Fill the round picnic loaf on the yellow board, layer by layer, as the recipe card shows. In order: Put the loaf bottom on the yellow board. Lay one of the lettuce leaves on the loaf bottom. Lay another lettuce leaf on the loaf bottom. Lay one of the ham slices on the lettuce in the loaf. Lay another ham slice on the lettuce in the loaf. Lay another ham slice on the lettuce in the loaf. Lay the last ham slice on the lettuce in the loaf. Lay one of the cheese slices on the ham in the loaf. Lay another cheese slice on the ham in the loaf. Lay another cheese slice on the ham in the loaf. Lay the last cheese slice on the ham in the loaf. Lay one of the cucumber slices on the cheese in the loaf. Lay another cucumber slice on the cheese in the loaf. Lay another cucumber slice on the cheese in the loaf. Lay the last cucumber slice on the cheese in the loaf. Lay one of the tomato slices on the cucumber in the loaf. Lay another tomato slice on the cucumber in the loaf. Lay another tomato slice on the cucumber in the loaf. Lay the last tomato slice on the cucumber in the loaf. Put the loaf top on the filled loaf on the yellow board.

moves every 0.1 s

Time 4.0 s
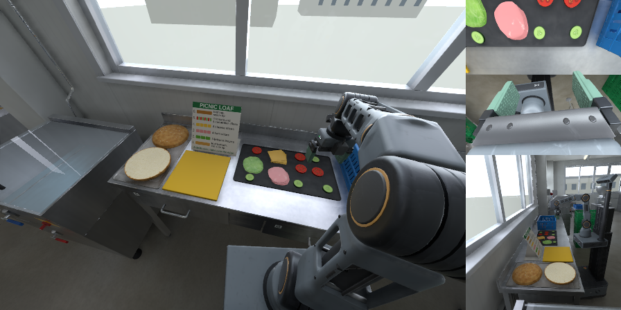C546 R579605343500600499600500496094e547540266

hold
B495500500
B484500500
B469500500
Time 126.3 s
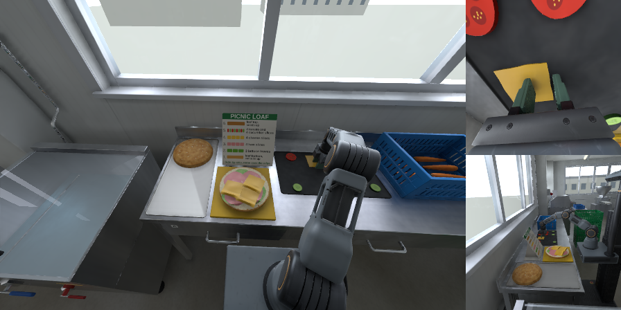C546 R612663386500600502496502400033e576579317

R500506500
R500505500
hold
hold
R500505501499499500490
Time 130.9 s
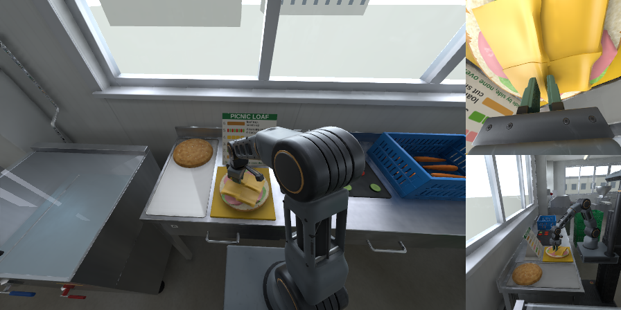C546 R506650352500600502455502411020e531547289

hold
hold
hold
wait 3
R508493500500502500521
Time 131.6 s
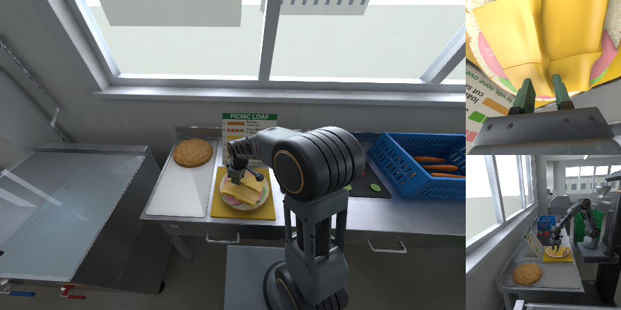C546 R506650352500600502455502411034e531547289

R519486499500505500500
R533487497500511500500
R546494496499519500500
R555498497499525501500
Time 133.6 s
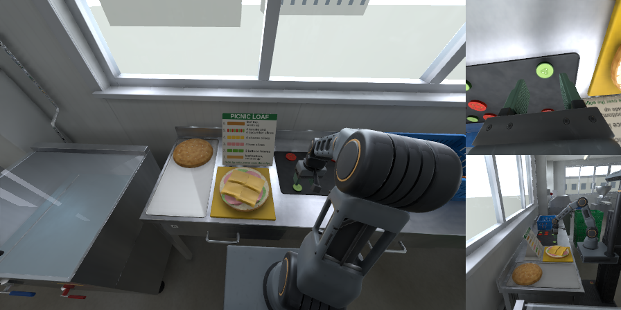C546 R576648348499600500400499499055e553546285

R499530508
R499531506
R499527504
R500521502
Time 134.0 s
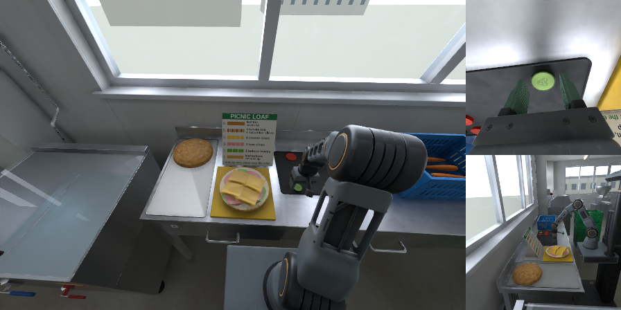C546 R576661350499600500400499499055e556550294

R500511500
R500504499
hold
R500501500500500500485
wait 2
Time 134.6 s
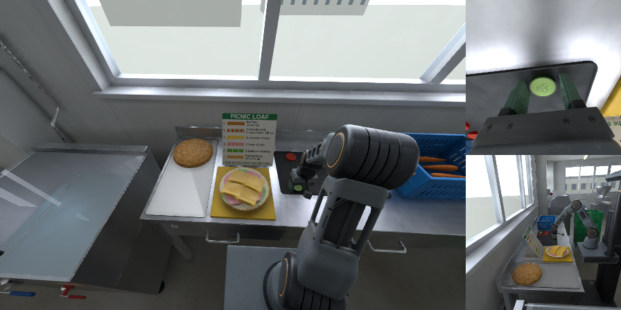C546 R576664351500600500400500499054e557551296

hold
hold
hold
hold
hold
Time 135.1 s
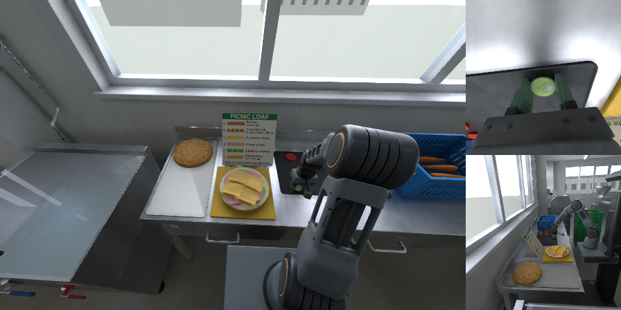C546 R576664351500600500400500499040e557551296

hold
R499490499
R496477498
R488465495
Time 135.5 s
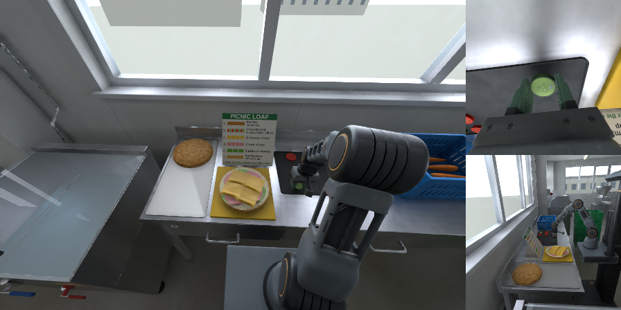C546 R574657350500600500400500499040e555549293

R478460491500498500500
R464467486500492500500
R453478482500486500500
R446490479499481501500
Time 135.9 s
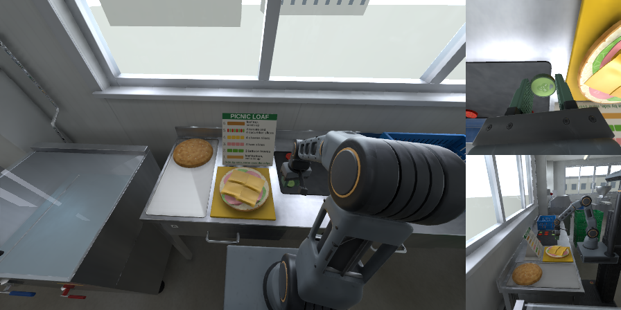C546 R557644343500600501401500484040e547543278

R442497477499478501500
R441500477500477500500
R441501477500477500500
R445501479499479501500
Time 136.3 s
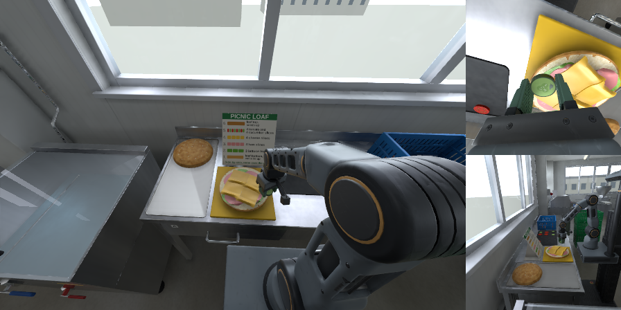C546 R532644333500600500412501452040e542541269

R452502481499481501500
R465507486500486501500
R478513491500492501500
R490517497499496501500
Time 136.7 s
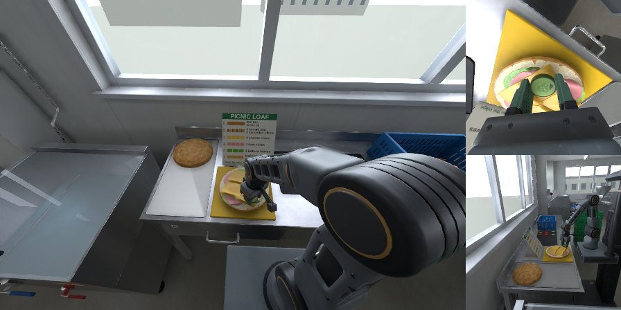C546 R519648328500600500422500437040e540541268

R496517500
R499510500
R500503499
hold
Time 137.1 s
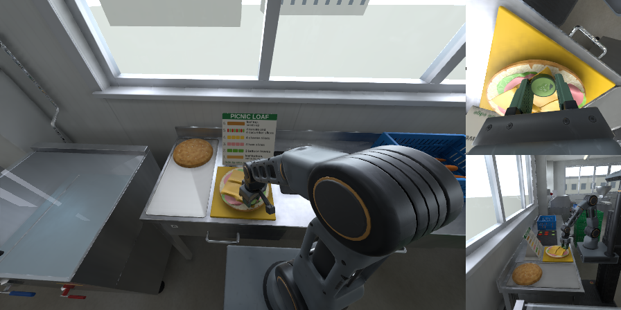C546 R519652328500600500422499437040e538541272

hold
R500500500500500500511
hold
hold
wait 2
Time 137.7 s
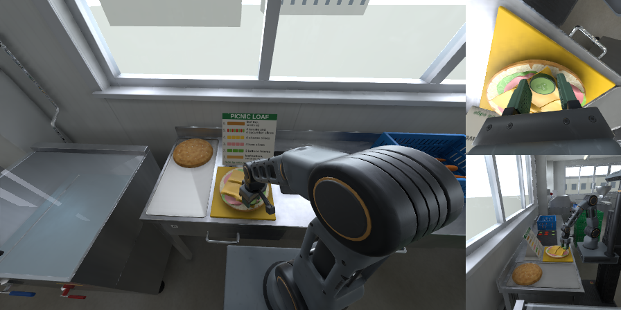C546 R519652327499600500422499437051e538541271

hold
hold
hold
R502488501
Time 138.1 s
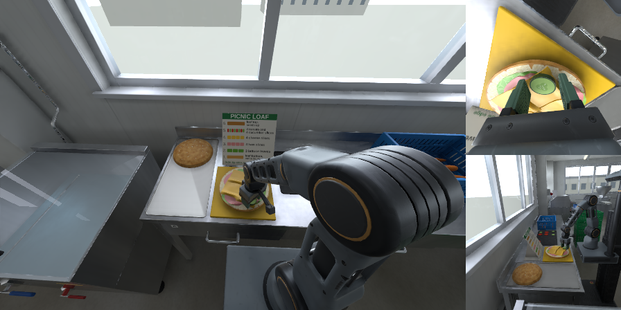C546 R519651327500600499422499437051e538541271

R509479502500500500504
R530483505500502500500
R551493509500504500500
R561499511500506500500
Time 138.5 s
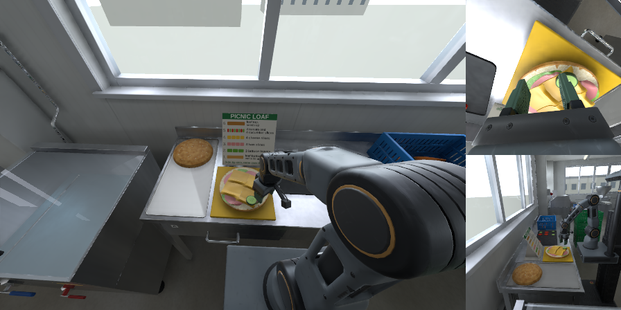C546 R534645330499600500420499440054e542540266

R565500510500506499500
R565501510500506499500
R565501511500507499500
R565500512500507499500
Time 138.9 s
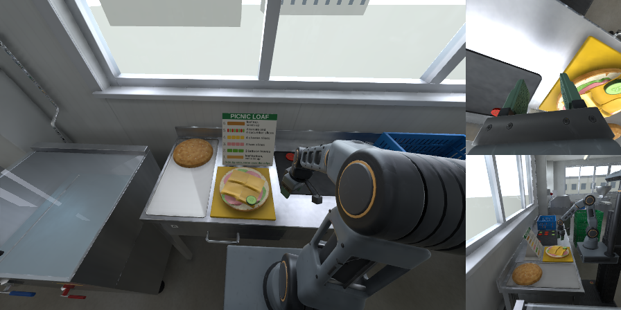C546 R562645335498600500414499449055e546541271

R565500511500507499500
R565501511500507499500
R565501511500506499500
R565501511500506499500
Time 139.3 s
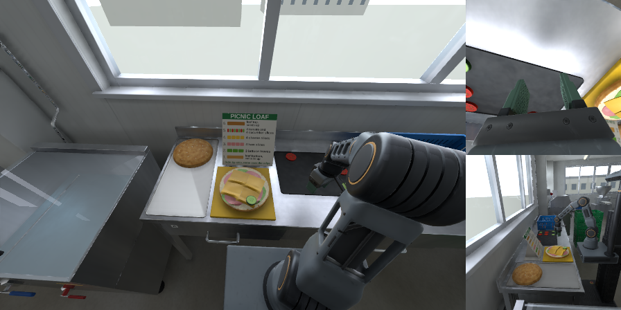C546 R591645340498600500410498457055e556544280

R565500511500507498500
R565500511500507499500
R564501511500506499500
R563501511500506499500
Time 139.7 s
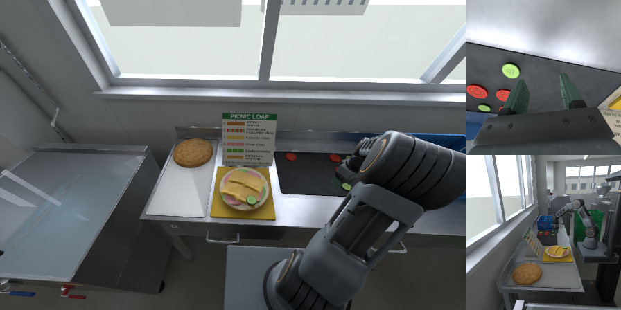C546 R619645345499600500406499467055e569551289

R558501510500506499500
R545501507500505499500
R531501505500503499500
R515501503
